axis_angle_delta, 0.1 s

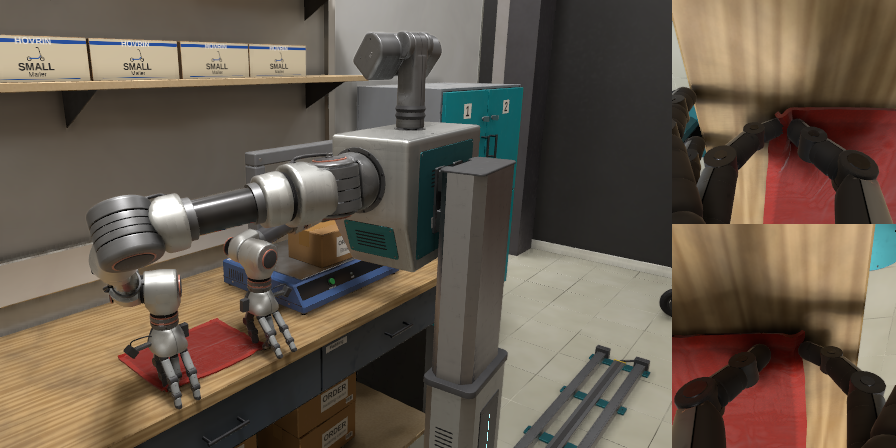R 383 148 24, 4 0 -100, -99 14 -4, 23, tips 0 -20 145, 23 102 129, 0 20 147, -23 103 129. L 417 409 19, 4 0 -100, 99 -15 4, 0, tips 0 11 145, 23 -78 145, 0 -7 147, -23 -78 145. Base. Camera -530 1085 706, 56 -78 -27, -81 -58 0

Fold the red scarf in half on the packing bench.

right position: 0.0 0.1 -0.3; gripper: 2.3; thumb: 0.0 0.0 0.0; index: 0.0 -0.1 0.1; middle: 0.0 -0.1 0.0; ring: 0.0 0.0 0.0
left position: -0.1 0.1 -0.2; rotation: 0.07 1.00 0.01 0.2; thumb: 0.0 -2.3 -1.2; index: 0.0 0.0 0.0; middle: 0.0 3.3 -2.2; ring: 0.0 0.0 0.0
base: 0.0 0.0 0.0
